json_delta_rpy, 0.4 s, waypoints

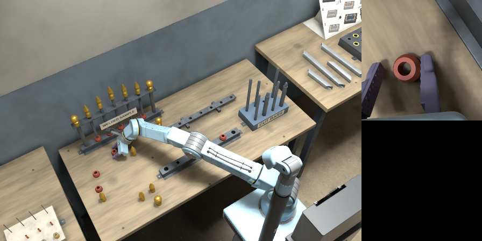R 725 496 19, 26 66 -71, 93 -37 0, 47. Base. Camera -380 672 1562, 55 -28 -79, -52 -85 -6

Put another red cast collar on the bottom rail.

{"arm": {"position": {"x": 0.0, "y": 1.0, "z": -2.8}, "rotation": {"roll": -0.8, "pitch": 0.1, "yaw": 0.3}}, "base": {"forward": 0.0, "left": 0.2, "turn_left": 0.0}}
